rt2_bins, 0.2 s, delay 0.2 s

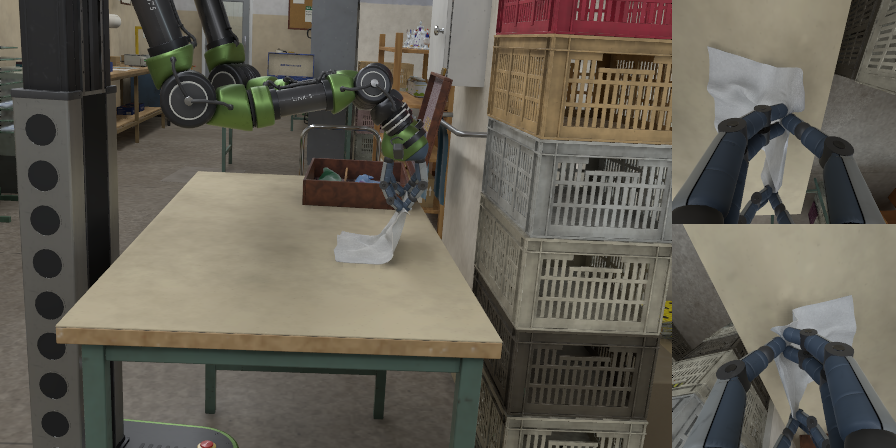R 607 -85 979, 5 0 -100, -100 7 -5, 0, tips 0 -7 147, 12 8 147, -12 5 147. L 606 65 980, 4 0 -100, 100 8 4, 0, tips 0 7 146, 12 -5 147, -12 -5 147. Base. Camera 593 -1505 1286, -8 97 -25, 99 9 5

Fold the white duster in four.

0 117 128 124 128 117 128 255 128 128 128 128 128 128 128 128 128 117 128 124 128 118 128 255 128 128 128 128 128 128 128 128 128 128 128 128
